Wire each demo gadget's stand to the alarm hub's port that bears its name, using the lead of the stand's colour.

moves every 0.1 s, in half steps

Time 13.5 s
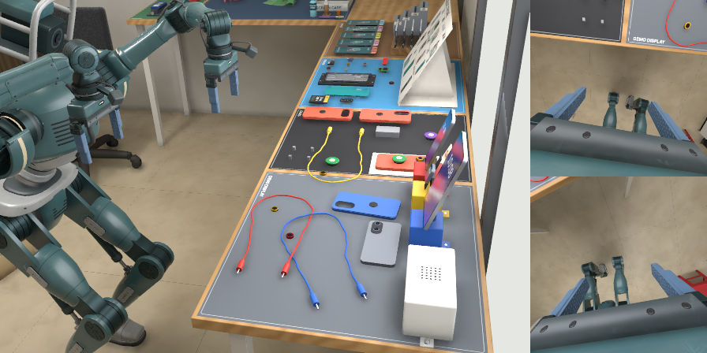C531 R403650534499600501462500408110e341609495 L469658607500600499462499408110e437615675

hold
R500494500 L500494500
R500482500e500482500 L500482500e500482500
R500464500e500464500 L500466500e500464500
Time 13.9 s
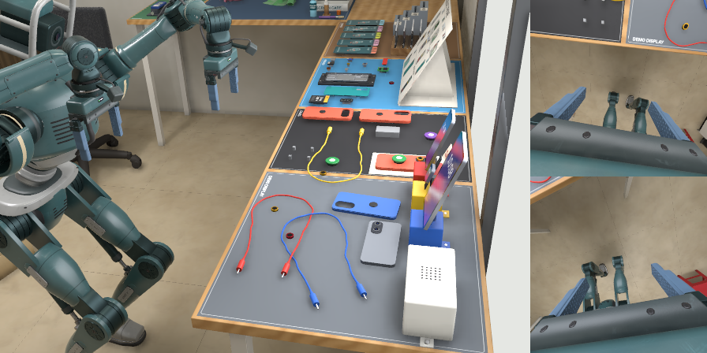C531 R403647534499600501462500408110e341608495 L469655607500600499462499408110e437613675

R498452501e500456500 L500454500e500456500
R500448500e501456502 L500448500e499456498
R500456500e501458502 L500454500e499458498
R500462500e500460500 L500462500e500460500
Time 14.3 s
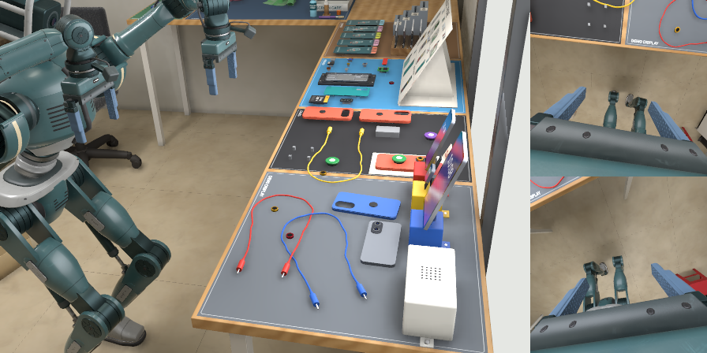C531 R402636534499600501462500407110e341598496 L469644607500600499462499408110e437604674

R500468500e499462498 L500468500e501462502
R500478500e501468497 L500478500e502468504
hold
hold
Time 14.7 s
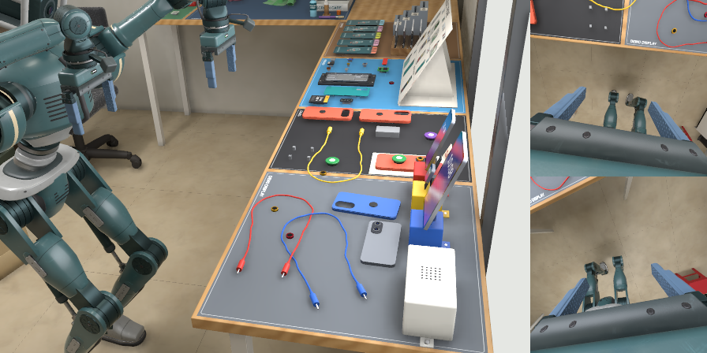C531 R402633534499600501462500408110e341592495 L468641607500600499462499408110e437597675

hold
hold
hold
B502499500
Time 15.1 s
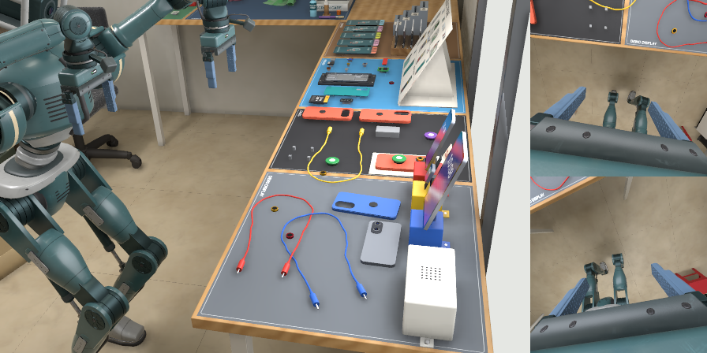C531 R402632534499600501462500408110e341592495 L469641607500600499462499408110e437597675

B507498498
B515495495
B524491493
B533488491
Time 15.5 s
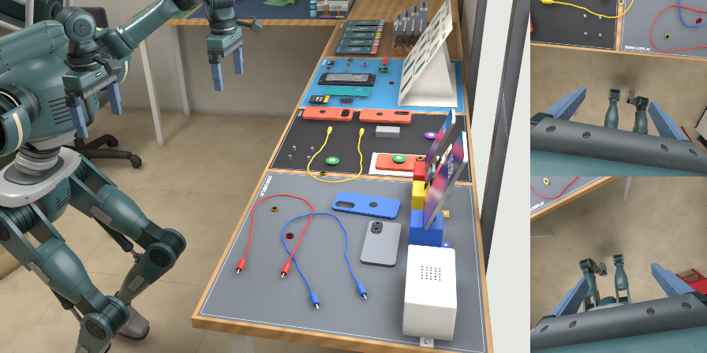C531 R407632528500600500460500408110e344592491 L475640599500600499460499408110e443597669

B540486489
B546484488
B551482486
B556480484
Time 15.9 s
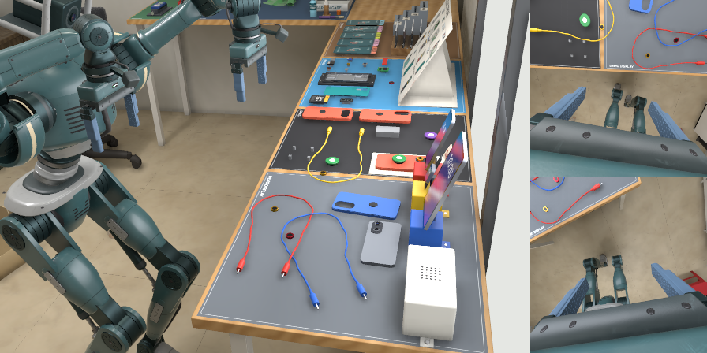C531 R420632510499600501457500410110e355592476 L491640578500600499457499410110e461597651

B560479483
B562478483
B563477483
B563477483
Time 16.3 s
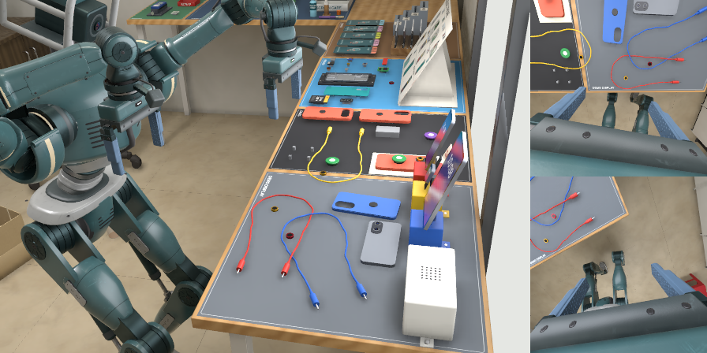C531 R437632485499600501452500412110e369592456 L510641550500600499452499412110e484597624

B563477482
B561478483
B557480484
B552481485
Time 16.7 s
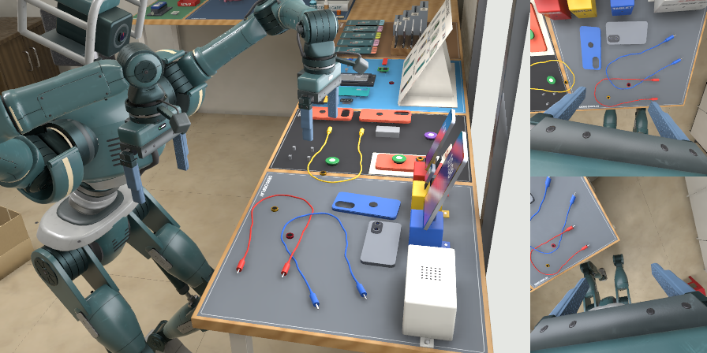C531 R451632461499600501447500415110e382592435 L528641522500600500447499415110e505597597

B547483487
B541485489
B534488491
B527491492
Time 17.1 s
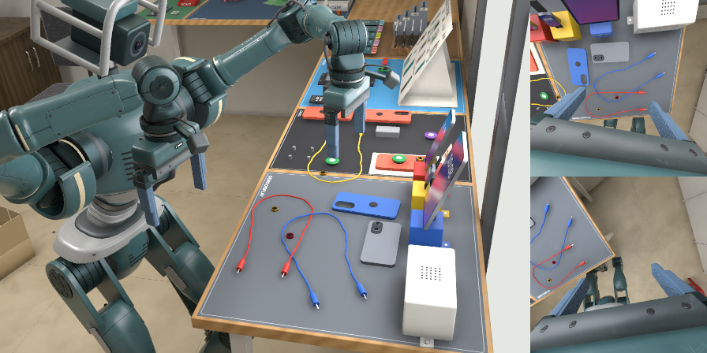C531 R459632445499600501445500417110e390592420 L538641503500600500445499417110e519597577

B519494494
B510496497
hold
hold
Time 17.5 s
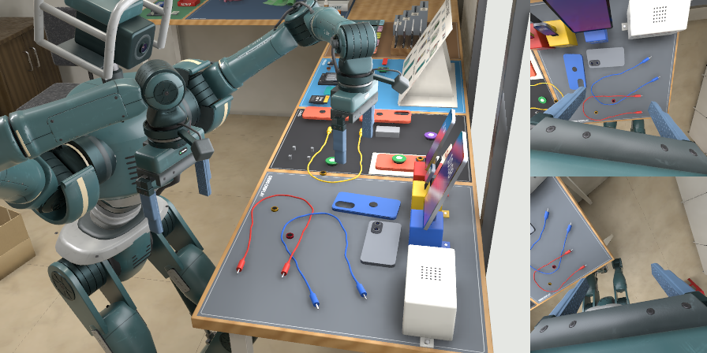C531 R461632441499600501444500417110e392592415 L540641499500600500444499417110e523597572

hold
hold
hold
hold
R492500488500504500500 L500512491499506498460
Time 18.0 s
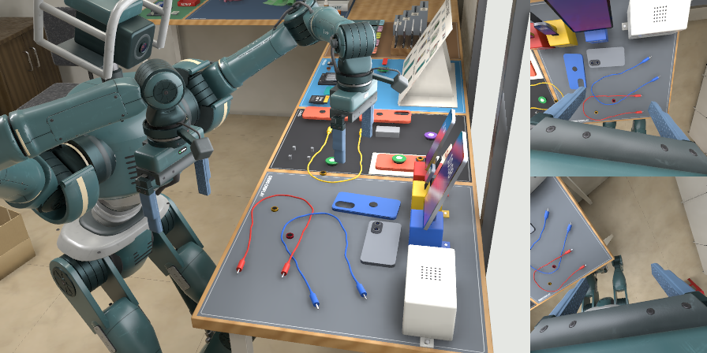C531 R460632441500600501444500417110e392592415 L540641499500600499444499417110e523597572

R481500471500510500500 L500530482497514495460
R467500447500516500500 L498554465494524492460
R454500427500524500500 L497574454491532491460
R443500410500528500500e437536487 L498590443488540490460
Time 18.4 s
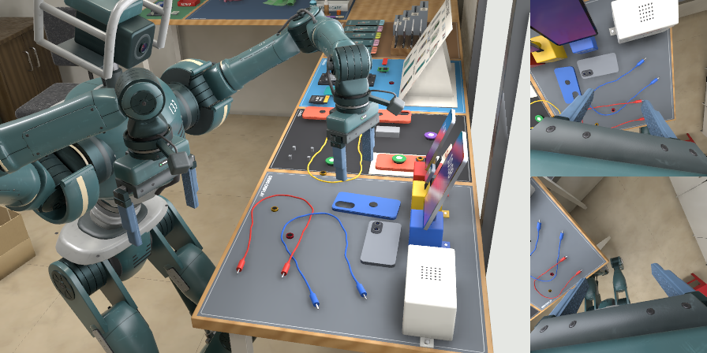C531 R455632433500600501436500423110e384597412 L540649494504600496433500426083e525602569

R439500401498530501500e437538491 L498598438485544488460
R436500400498532501500e445540492 L496600439486544489460e515544477
R437500402498532501500 L498596443485540492466e513544473
R442500408498530501500 L499590449486536494500
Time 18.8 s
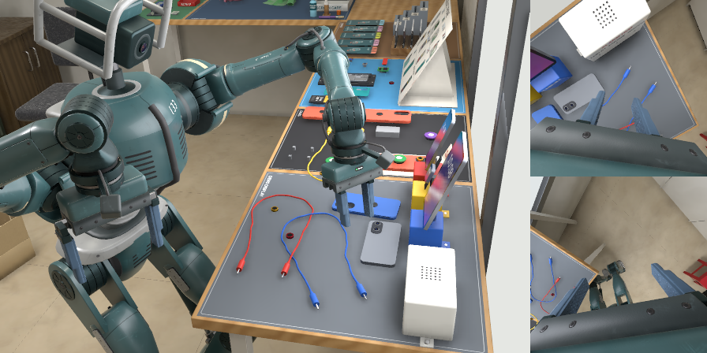C531 R440632409500600501418501442110e371606410 L540674479509598482411500454043e529612563

R451500420498526501500 L498586456486532494500
R463500440498520501500 L500576464488526495500
R477500462498512501500 L499564471492522497500
R489500483498506501500 L498546479493516499500
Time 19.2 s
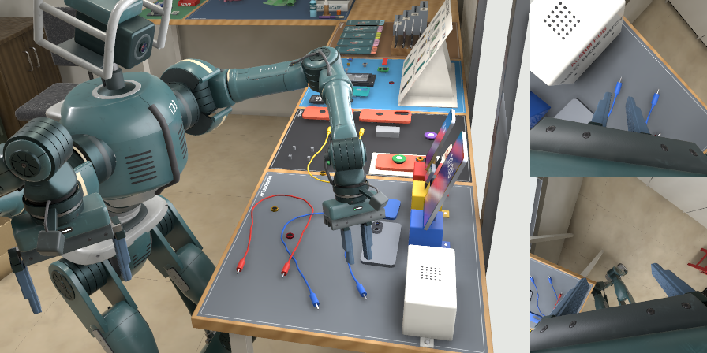C531 R432632395500600500410501455110e367611410 L539691470508596473403500474027e531622559

L500528487496508500500
L502512495497504499500
hold
L500502500
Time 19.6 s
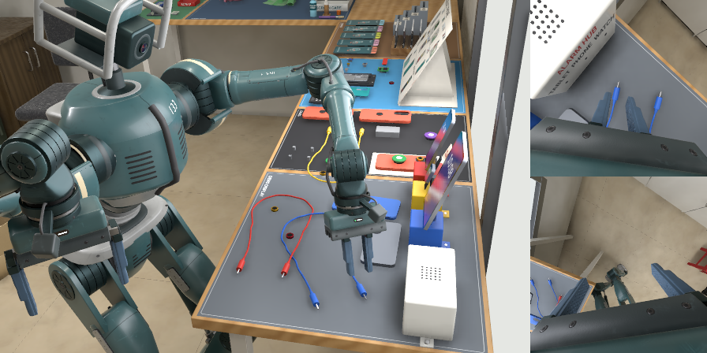C531 R432632394500600500410500456110e367611410 L539695468507595470402500479027e531625558

hold
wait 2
L500498500
hold
hold
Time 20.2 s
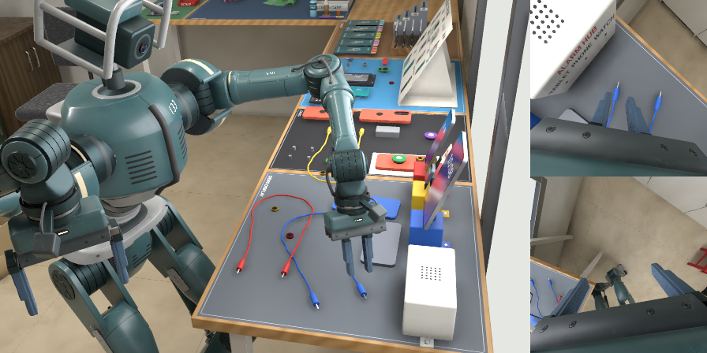C531 R432632395500600500410500456110e367611410 L539695468507595470402500479027e531625558

hold
L502514499
L504530498
L503544496
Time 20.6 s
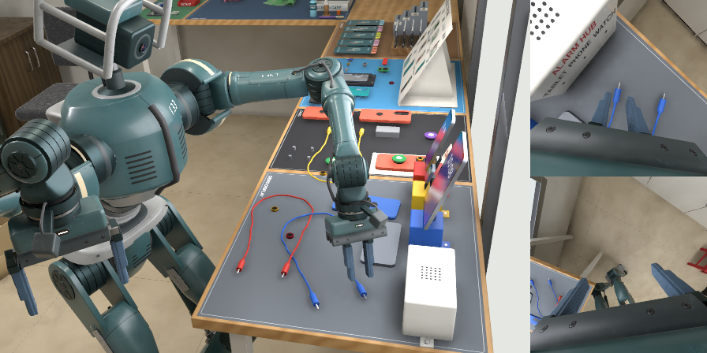C531 R432632395500600500410500456110e367611410 L540698468507595470402500478027e531627558

L503550496500502500500
L504538498
L500522500
L500510500
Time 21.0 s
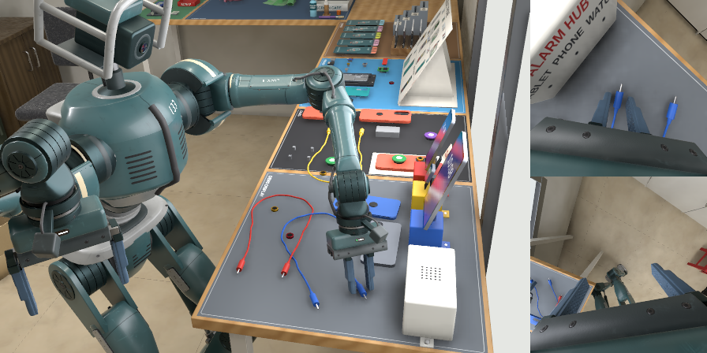C531 R432632395500600500410500456110e367611410 L540706468506595470402500479027e532631556

L500506500
hold
hold
L500500500500500500473
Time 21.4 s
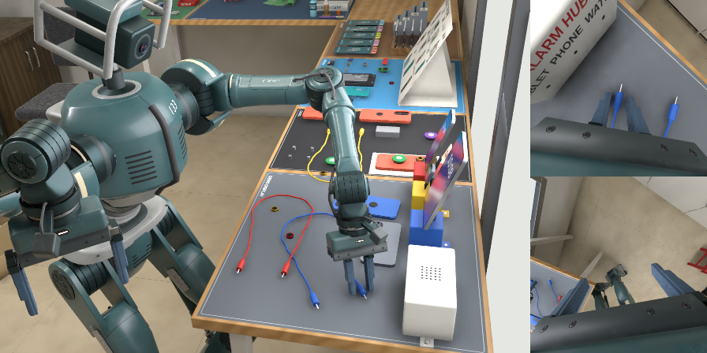C531 R432632395500600500410500456110e367611410 L540707468507595470402500479027e532632556

hold
hold
hold
hold
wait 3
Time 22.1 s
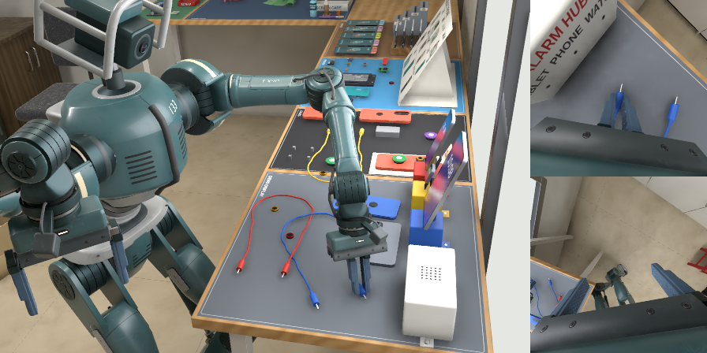C531 R432632395500600500410500456110e367611410 L540707468507595470402500479011e532632556

L501492502
L502480504500496500500e499480503
L506462513500488500500
L512448523500482500500
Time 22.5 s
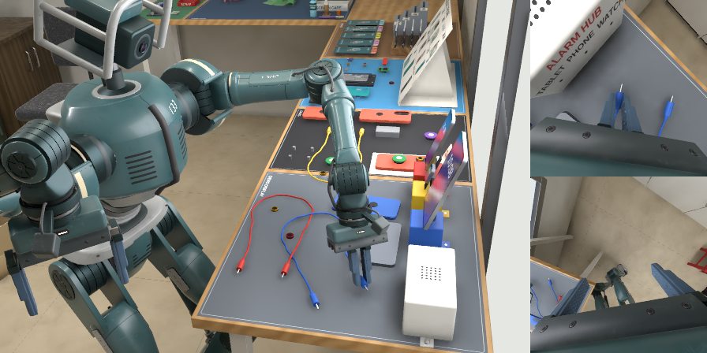C531 R432632394500600500410500456110e367611410 L541701470509595470404500473011e532628557

L520444539500470500500
L527448554501458502500
L531464561501450502500
L533480566500446500500
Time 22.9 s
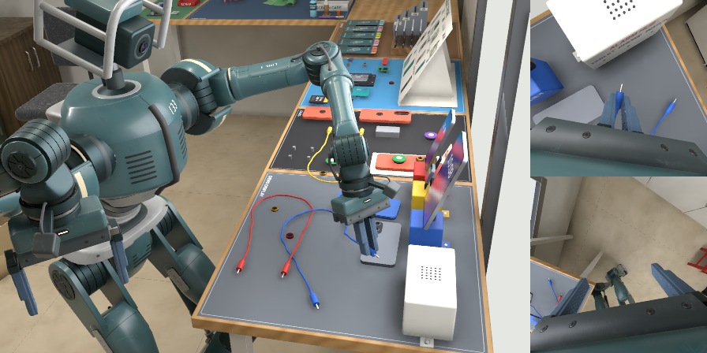C531 R432632395500600500410500456110e367611410 L547691482517595475418500443011e532621567

L534492568502446499500
L534498568500446500500
L534506568500444500500e497490535
L533512566500444500500e497494530
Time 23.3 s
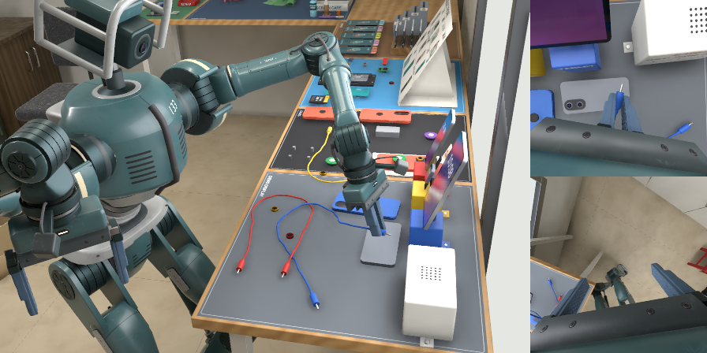C531 R432632395500600500410500456110e367611410 L555691497526595484448500414011e531618577

L532522560503452501500e499502525
L531530547501460502500
L524530530500472500500
L517528516500484500500
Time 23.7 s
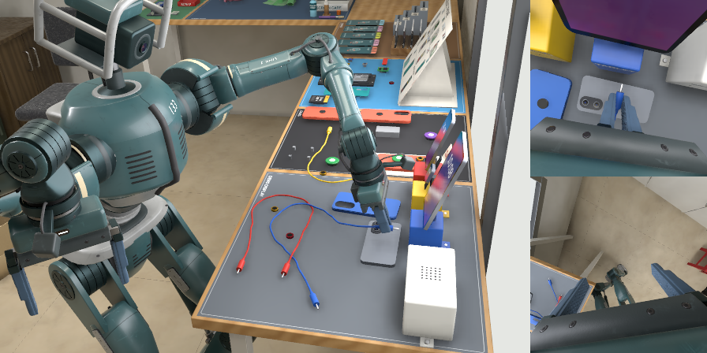C531 R432632395500600500410500456110e367611410 L561697506529595492473500404011e531620581

L510518506
L504510500
hold
hold
L500500500
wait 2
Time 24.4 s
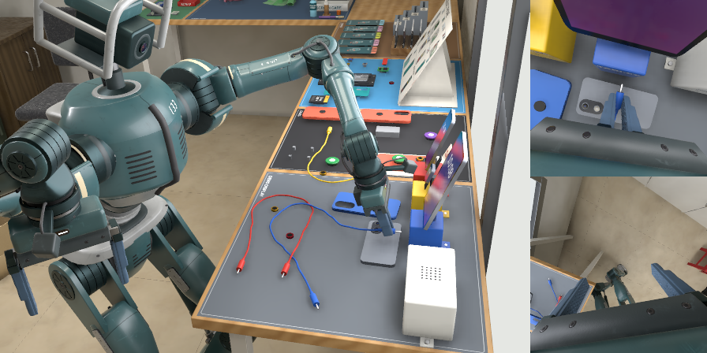C531 R432632395500600500410500456110e367611410 L562700507529595492474500403011e532621580

L505500506
L511500512
L513500512
L513500504
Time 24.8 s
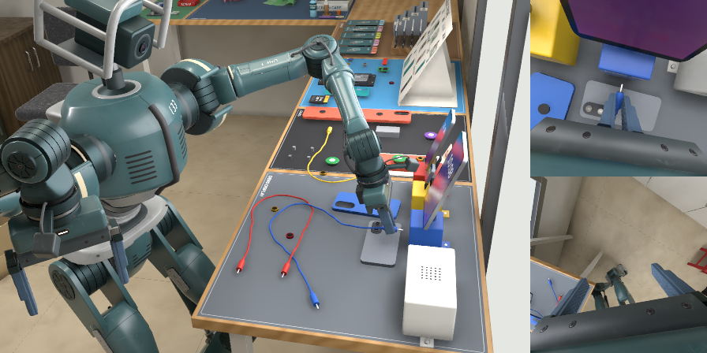C531 R432632395500600500410500456110e367611410 L563700508529595492474500403011e532621582

L513500500
L514500497
L513500495
L513500495
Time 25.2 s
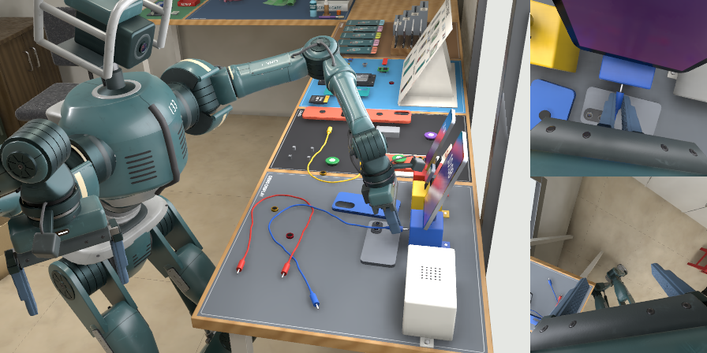C531 R432632395500600500410500456110e367611410 L567700508529595492474500403011e532622581

L518500495
L521500494
L523500493
L527500491
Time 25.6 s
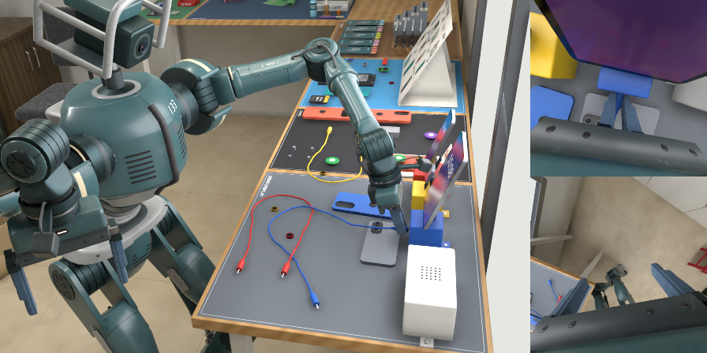C531 R432632395500600500410500456110e367611410 L570700508528596493474500403012e532623579

R502500499 L521500494
hold
L513500495497500495500
L508500498
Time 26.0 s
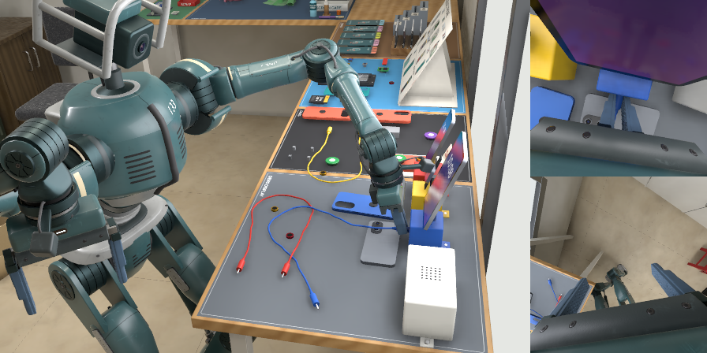C531 R431632395500600500410500456110e367611410 L570700508528596493474500403011e532623579

L505500497
L504500498
L502500499
hold
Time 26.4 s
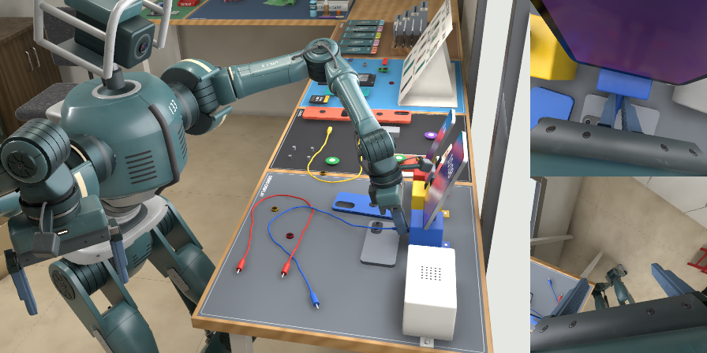C531 R432632395500600500410500456110e367611410 L570700508529595492474500403011e532623580

hold
L502500499499500498516
hold
hold
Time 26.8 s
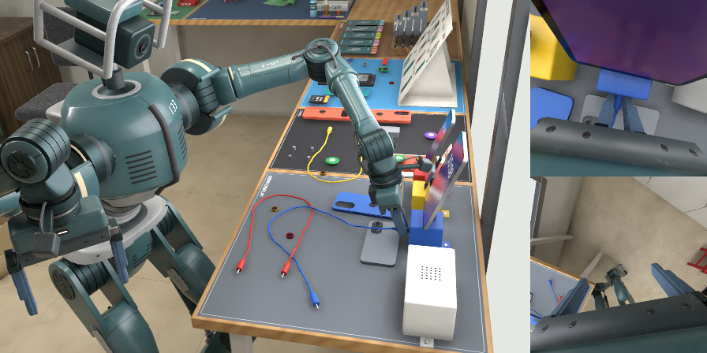C531 R432632395500600500410500456110e367611410 L570700507529595492474500403021e532623580

L500500500
hold
hold
L498494501
L496486500
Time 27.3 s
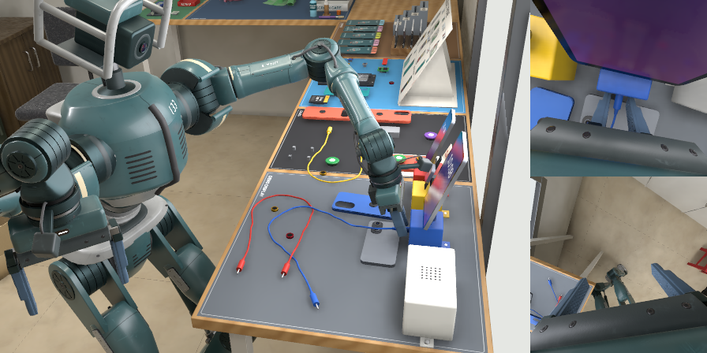C531 R432632395500600500410500456110e367611410 L570699507530595492474500403027e532623580

L483474497500506500500
L466460495500516500500
L443456493500528500500e490468521
L416464489500540500500e490472521
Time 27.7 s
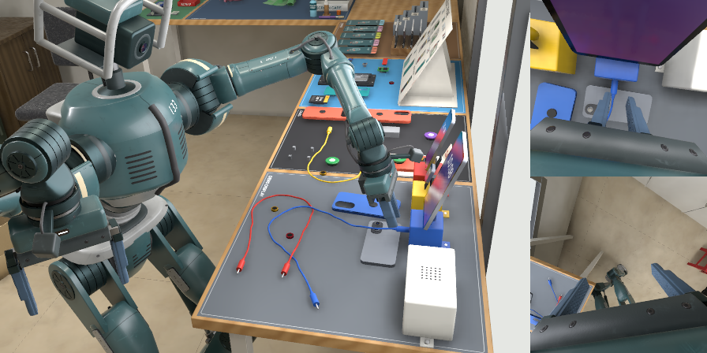C531 R432632395500600500410500456110e367611410 L562691506529595488463500407027e531618583

L396478485501550502500
L385490484501554502500
L379498482500558500500
L379500482500558500500
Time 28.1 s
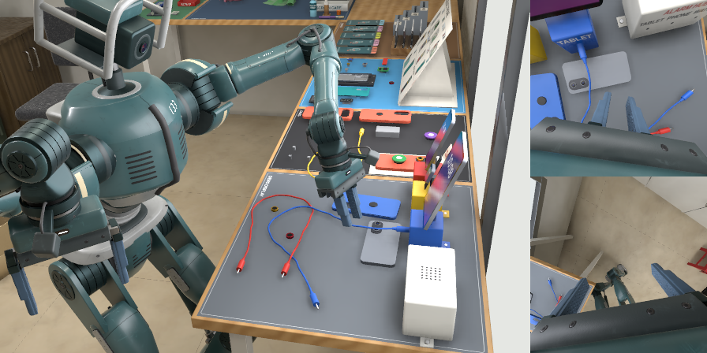C531 R432632395500600500410500456110e367611410 L537688502522595478429500430027e530616587

L381500482501558502500
L381502482501560502500e501490475
L379502482501558502500e502486468
L380500484498558501500e501492457
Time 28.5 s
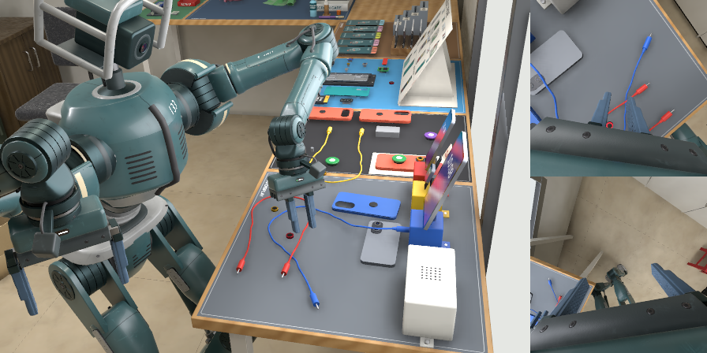C531 R432632395500600500410500456110e367611410 L511688498510595471405501468027e530614581

L382502483498558501500e501494448
L387508485501556502500e500496437
L402516487501548502500e499504436
L420526489501538502500e498510438
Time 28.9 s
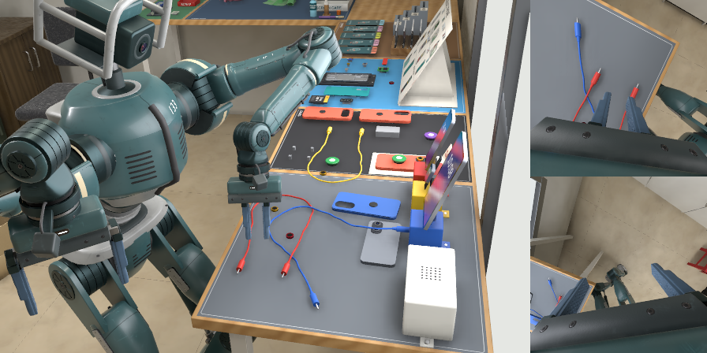C531 R432632394500600500410500456110e367611410 L486690494498595470400501509027e530613568

L445530492499528503500e495514451
L469524496498516501500e499512471
L486516498500506500500
L496508500500502500500
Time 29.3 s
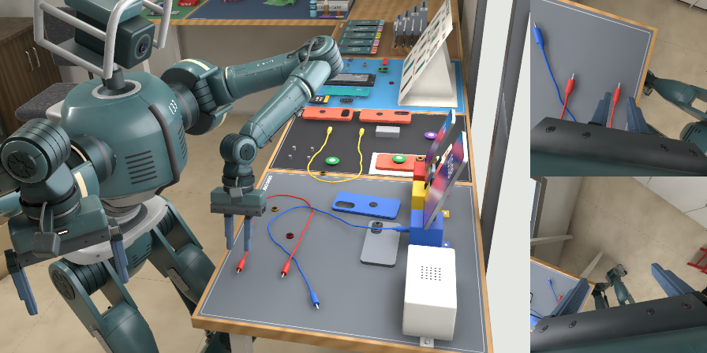C531 R432632395500600500410500456110e367611410 L477695493493595470403500524027e530615560

L500504500
hold
L500500500
hold
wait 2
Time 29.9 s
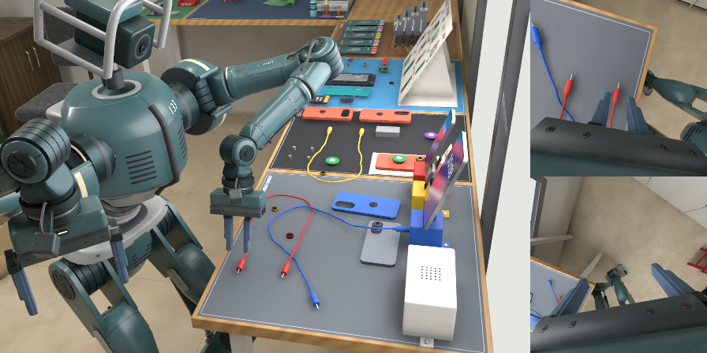C531 R432632395500600500410500456110e367611410 L477696493493595470403500524027e530616560

L502514499
L502528499
L501540497
L499544498
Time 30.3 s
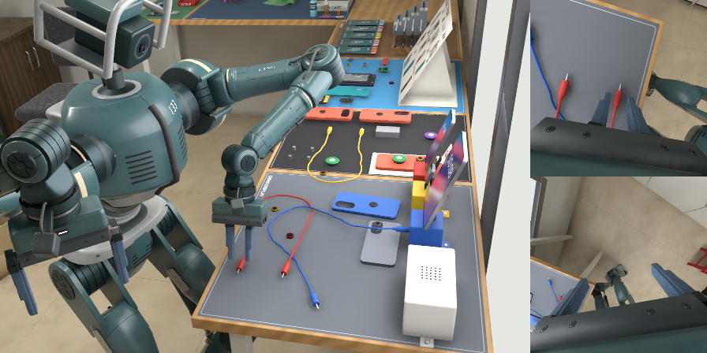C531 R432632395500600500410500456110e367611410 L478703492493595470403500524027e530619558

L500536500
L502520499
L500510500
L500506500
